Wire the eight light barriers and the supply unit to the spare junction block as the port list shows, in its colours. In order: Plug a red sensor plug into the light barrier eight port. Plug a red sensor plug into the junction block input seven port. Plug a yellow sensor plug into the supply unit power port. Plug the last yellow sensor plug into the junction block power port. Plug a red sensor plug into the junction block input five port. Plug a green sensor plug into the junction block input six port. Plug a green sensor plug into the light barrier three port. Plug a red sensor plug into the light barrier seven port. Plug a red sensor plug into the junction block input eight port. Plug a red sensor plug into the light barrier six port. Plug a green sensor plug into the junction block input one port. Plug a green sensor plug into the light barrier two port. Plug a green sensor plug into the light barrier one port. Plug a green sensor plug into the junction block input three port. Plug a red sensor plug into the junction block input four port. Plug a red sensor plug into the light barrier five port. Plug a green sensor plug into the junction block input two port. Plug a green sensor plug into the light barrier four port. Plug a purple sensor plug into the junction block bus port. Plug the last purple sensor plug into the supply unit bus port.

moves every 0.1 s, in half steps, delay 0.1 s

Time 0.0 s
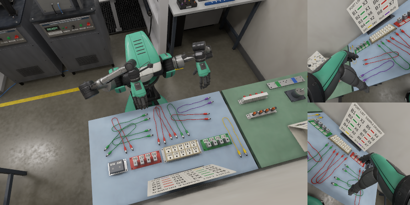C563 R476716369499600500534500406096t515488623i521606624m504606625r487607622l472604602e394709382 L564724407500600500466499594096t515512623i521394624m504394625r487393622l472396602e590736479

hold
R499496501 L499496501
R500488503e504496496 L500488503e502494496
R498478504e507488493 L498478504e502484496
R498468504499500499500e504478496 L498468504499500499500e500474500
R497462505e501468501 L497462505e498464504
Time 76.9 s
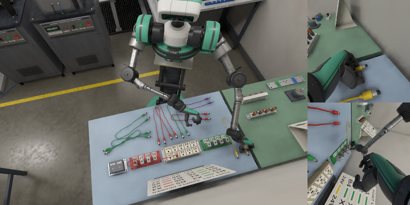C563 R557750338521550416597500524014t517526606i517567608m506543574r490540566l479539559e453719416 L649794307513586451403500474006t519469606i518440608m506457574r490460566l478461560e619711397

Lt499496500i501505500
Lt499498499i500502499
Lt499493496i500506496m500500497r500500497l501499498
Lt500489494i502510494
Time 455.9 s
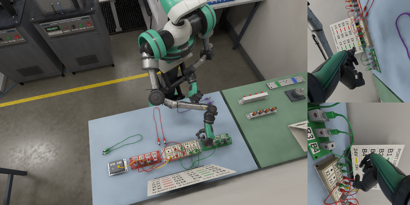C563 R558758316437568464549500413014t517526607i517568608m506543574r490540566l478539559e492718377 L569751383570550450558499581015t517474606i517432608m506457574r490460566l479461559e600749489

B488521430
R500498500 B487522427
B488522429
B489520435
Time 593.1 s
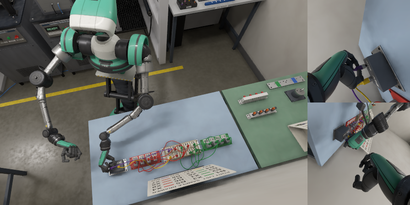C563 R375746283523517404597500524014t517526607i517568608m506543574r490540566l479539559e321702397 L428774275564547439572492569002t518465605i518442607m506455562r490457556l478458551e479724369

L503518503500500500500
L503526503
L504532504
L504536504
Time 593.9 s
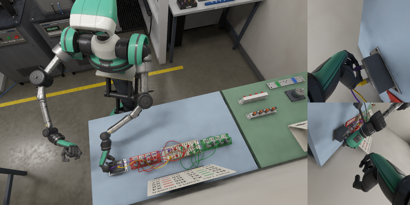C563 R375746283523517404597500524014t517526607i517568608m506543574r490540566l479539559e321702397 L427776275563547439572494569002t515465605i518442608m506455562r490457556l478458551e478725370

L501498499
L501496499
L500496500
L500496500
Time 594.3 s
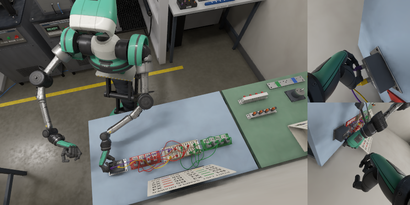C563 R375746283523517404597499524014t517526607i517568608m506543574r490540566l479539559e321702397 L428776275564547439572493569002t517465605i518442608m506455562r490457556l478458551e479725370

hold
L500496500
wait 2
L500498500
L500500500
L501500499
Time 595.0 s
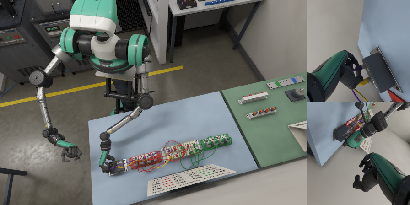C563 R375746283523517404597499524014t517526607i517568608m506543574r490540566l479539559e321702397 L428776275564547439572493569002t517465605i518442608m506455562r490457556l478458551e479725370

L503502500
L503506500t502481489i504519488
L504512502t502483491i504517490
L503514503t502487493i503514492r500499499
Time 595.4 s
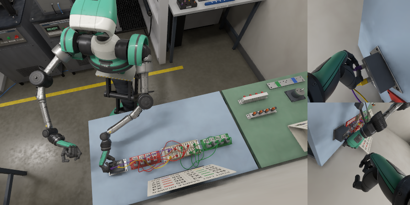C563 R375746283523517404597499524014t517526607i517568608m506543574r490540566l479539559e321702397 L428776275564547438572493569002t516465605i518442608m506455562r490457556l478458551e479725370

L503516503t502485492i503516490
L503518500t503483491i504518489
L504520499t503481489i504520487
L508522500t504480488i504520486
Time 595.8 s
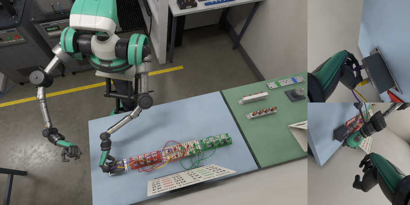C563 R375745283523517404597500524014t517526607i517568608m506543574r490540566l479539559e321702397 L428776275564547438572494569002t515465605i518442608m506455562r490457555l478458551e478725370

L508520503t504480489
L507520505
L505520506
L503520506
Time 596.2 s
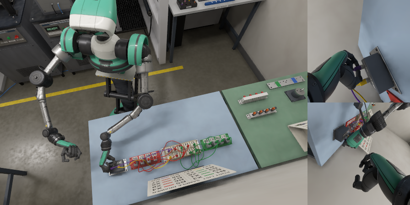C563 R375746283523517404597499524014t517526607i517568608m506543574r490540566l479539559e321702397 L428776275563547438572494569001t515464604i518442608m506455562r490457555l478458551e479725370

L500520506
L500520503
L500520500
L503524500
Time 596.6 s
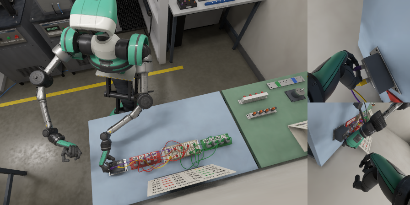C563 R376745283523517404597500524014t517526607i517568608m506543574r490540566l479539559e321702396 L428776275564547439572494570001t515465604i518442607m506455562r490457555l478458551e478725370

L504528502
L505528503
L504524502
L504514502
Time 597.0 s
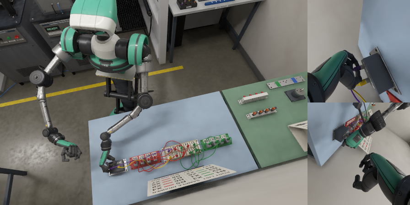C563 R375745284523517404597500524014t517526607i517568608m506543574r490540566l479539559e321702397 L428777275563547438572494569001t514464604i518442608m506455562r490457555l478458551e478726370

L503504500
L503500497
L501496499
L501496499
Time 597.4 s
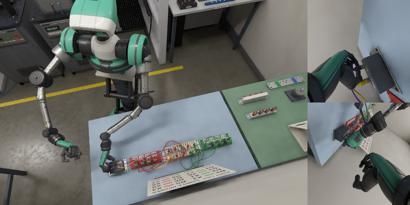C563 R375746283523517404597499524014t517526607i517568608m506543574r490540566l479539559e321702397 L428776275564547439572493569002t515465605i519442608m506455562r490457555l478458551e479725370

hold
hold
L501498501499500501500
L503498503496500504500
